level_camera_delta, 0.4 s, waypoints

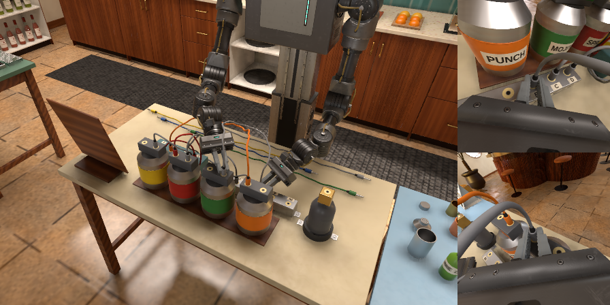R -16 728 808, 24 39 -89, -97 0 -26, 14. L 124 872 861, -76 52 -40, -46 0 89, 14. Base. Camera 935, 0 63 77, 100 0 0

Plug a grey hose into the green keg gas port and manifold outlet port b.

R501498501500500500513 L499499501501500499512 B500500500
